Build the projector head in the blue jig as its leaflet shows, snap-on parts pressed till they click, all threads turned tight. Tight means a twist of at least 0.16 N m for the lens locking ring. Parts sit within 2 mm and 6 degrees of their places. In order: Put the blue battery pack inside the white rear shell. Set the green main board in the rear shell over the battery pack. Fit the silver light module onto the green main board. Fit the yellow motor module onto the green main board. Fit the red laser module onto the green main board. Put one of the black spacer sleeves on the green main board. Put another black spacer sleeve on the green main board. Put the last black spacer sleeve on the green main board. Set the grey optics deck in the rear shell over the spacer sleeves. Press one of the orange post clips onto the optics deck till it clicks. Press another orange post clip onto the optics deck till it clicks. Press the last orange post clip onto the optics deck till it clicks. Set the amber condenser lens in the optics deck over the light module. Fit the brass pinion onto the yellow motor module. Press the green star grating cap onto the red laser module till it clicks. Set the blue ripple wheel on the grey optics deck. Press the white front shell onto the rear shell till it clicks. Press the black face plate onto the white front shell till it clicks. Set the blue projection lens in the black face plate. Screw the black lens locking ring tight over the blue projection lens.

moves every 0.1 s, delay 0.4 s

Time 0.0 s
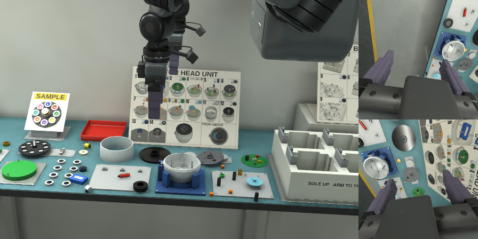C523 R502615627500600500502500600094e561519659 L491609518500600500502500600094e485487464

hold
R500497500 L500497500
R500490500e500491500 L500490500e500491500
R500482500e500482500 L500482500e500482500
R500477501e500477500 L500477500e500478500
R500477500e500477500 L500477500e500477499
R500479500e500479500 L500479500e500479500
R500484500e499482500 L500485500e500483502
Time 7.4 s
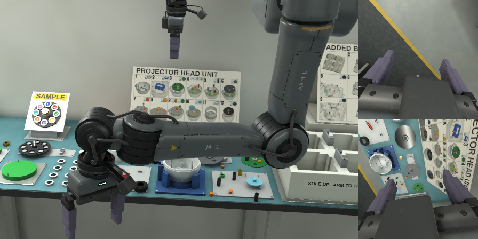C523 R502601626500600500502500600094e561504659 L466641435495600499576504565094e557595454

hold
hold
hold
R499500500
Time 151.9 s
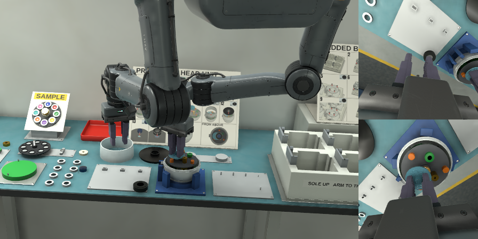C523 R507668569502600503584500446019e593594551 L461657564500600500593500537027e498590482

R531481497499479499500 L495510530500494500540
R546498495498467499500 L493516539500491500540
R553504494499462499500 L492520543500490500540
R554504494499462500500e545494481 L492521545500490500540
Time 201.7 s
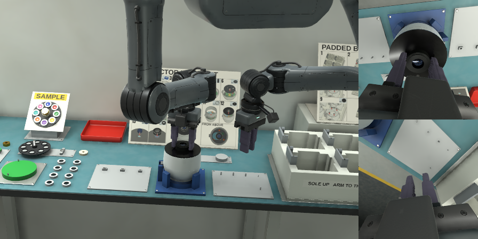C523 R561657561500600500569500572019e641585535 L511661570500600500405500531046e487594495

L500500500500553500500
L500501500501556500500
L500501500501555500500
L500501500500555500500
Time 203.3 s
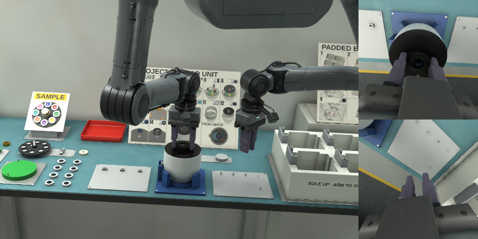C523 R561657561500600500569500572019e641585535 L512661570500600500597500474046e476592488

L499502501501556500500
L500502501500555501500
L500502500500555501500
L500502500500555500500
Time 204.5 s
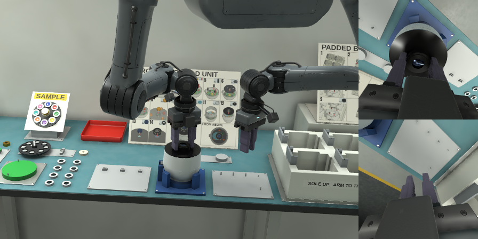C523 R561657561500600500569500572019e641585535 L511661570500600500403500477046e473594501

L501501501500528500500e496500502
L500501501500525500500e497500500
L500501500500520500500
L499501500500511500497e498501501
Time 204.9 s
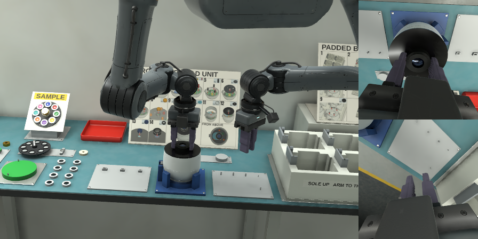C523 R561657561500600500569500572019e641585535 L511662570500600500403500522046e473594501

hold
hold
L499500500500501500500
L499500500500501500497
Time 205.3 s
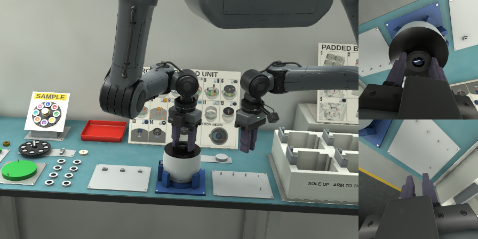C523 R561657561500600500569500572019e641585535 L512662571500600500415500553046e472594502

hold
hold
L500500501500498500497
L501500502500496500508
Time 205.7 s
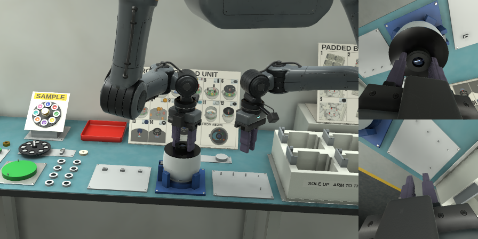C523 R561657561500600500569500572019e641585535 L512662571501600500416501555045e473594502

hold
hold
hold
hold
hold
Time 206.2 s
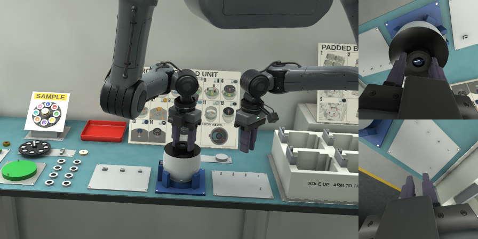C523 R561657561500600500569500572019e641585535 L512662571501600500415500552045e473594502

R500500500500500500540 L501490501500500500527
R500500500500500500540 L500481499500498500500e539501480
R501500500500500500540 L501480488500490500500e534496467
R500501499500500500540 L499483476499481501500e518493462
R499500499500500500540 L499488469500473501500e497491462
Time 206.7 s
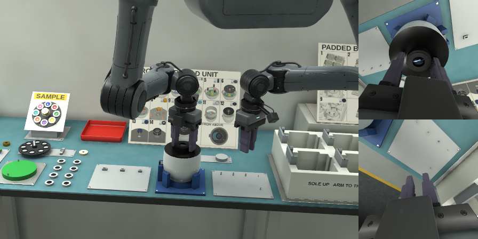C523 R561657561500600500569500572019e641585535 L512661571501600500415500552060e473594502

R500500500500500500540 L499494464500468500500e478489465
R499500500500500500533 L499497463500468500500e468487469
L500497465500470500500
L500498472500475500500
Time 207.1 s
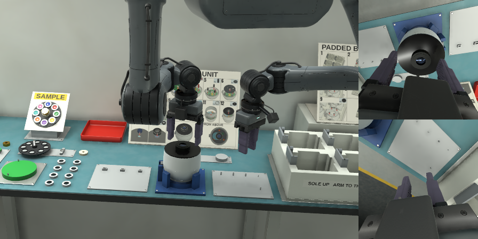C523 R561657561500600500569500572040e641585535 L512653564500600500406501533080e486593489

L500499479499482500500
L500500490499491500500
L501500497500497500500
hold
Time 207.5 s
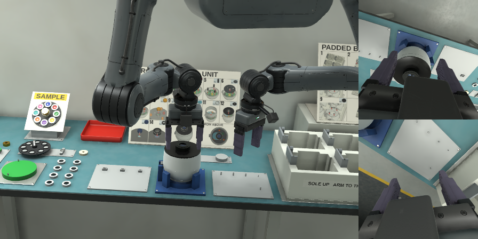C523 R561657561500600500569500572080e641585535 L511651549500600500401500487080e473587476

R500500500
hold
hold
hold
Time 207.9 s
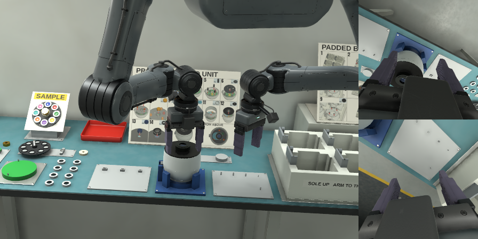C523 R561657561500600500569500572080e641585535 L511651545500600500403500474080e467585473

hold
hold
hold
hold
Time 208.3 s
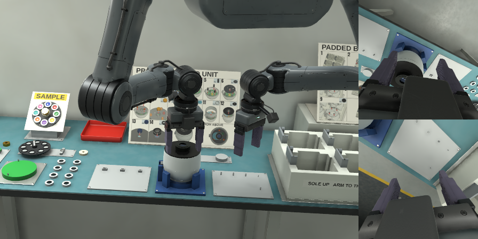C523 R561657561500600500569500572080e641585535 L511651545500600500403500474080e467585473

hold
hold
hold
hold
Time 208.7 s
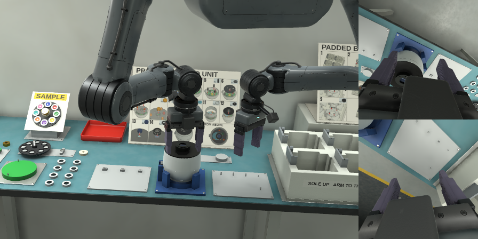C523 R561657561500600500569500572080e641585535 L511651545500600500403500474080e467585473

done
